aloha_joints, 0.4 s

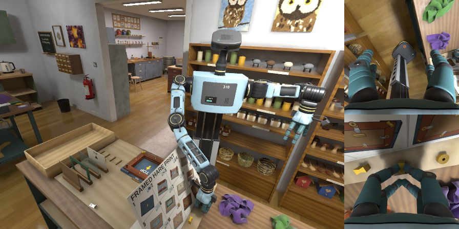R joints 55 3 -81 42 -119 69 78, 526 -55 36, 0 0 -100, -81 59 0, 1, tips 19 -9 131, 19 9 131, -19 6 131, -19 -4 130. L joints 96 99 -82 132 -81 101 -14, 319 370 374, 0 0 -100, 67 -74 0, 112, tips 19 66 131, 19 -66 131, -19 -66 131, -19 66 131. Torso joints 883. Base. Camera 1070 -174 787, -90 -9 -42, -12 99 4
[1.684, 1.734, -1.437, 2.312, -1.416, 1.762, -0.244, 1.00, 0.019, 0.066, 0.131, 0.019, -0.066, 0.131, -0.019, -0.066, 0.131, -0.019, 0.066, 0.131, 0.962, 0.060, -1.409, 0.741, -2.081, 1.202, 1.359, 0.01, 0.019, -0.009, 0.131, 0.019, 0.009, 0.131, -0.019, 0.006, 0.131, -0.019, -0.004, 0.130, 0.883, 0.000, 0.000, 0.000]

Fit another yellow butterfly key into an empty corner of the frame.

[1.685, 1.735, -1.437, 2.313, -1.416, 1.763, -0.243, 1.00, 0.019, 0.066, 0.131, 0.019, -0.066, 0.131, -0.019, -0.066, 0.131, -0.019, 0.066, 0.131, 0.961, 0.180, -1.422, 1.049, -2.114, 1.298, 1.564, 0.00, 0.018, 0.016, 0.116, 0.019, -0.029, 0.104, -0.019, -0.028, 0.105, -0.019, 0.029, 0.104, 0.883, 0.000, 0.000, 0.000]
